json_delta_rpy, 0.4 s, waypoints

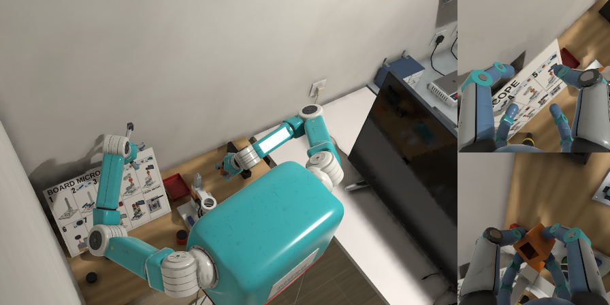R 397 -195 948, 50 1 -86, -71 57 -41, 35, tips 0 -23 123, 24 0 123, 0 25 123, -25 0 123. L 573 113 1088, 34 -37 -87, -18 -93 32, 71, tips 0 43 123, 42 0 123, 0 -42 123, -43 0 123. Base. Camera -352 557 2414, 43 -44 -79, -64 -76 8

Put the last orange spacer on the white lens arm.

{"right": {"position": {"x": 8.2, "y": 82.0, "z": 100.8}, "rotation": {"roll": 2.3, "pitch": -0.5, "yaw": 21.3}, "grip": 0.16, "thumb": {"thumb_x": 0.0, "thumb_y": 4.0, "thumb_z": -1.4}, "index": {"index_x": -4.8, "index_y": 0.0, "index_z": -1.6}, "middle": {"middle_x": 0.0, "middle_y": -5.7, "middle_z": -1.9}, "ring": {"ring_x": 4.3, "ring_y": 0.0, "ring_z": -1.4}}, "left": {"thumb": {"thumb_x": 0.0, "thumb_y": 0.8, "thumb_z": 0.0}, "index": {"index_x": 0.6, "index_y": 0.0, "index_z": 0.0}, "middle": {"middle_x": 0.0, "middle_y": -0.3, "middle_z": 0.0}, "ring": {"ring_x": -0.4, "ring_y": 0.0, "ring_z": 0.0}}, "base": {"forward": -0.2, "left": 0.0, "turn_left": 0.0}}
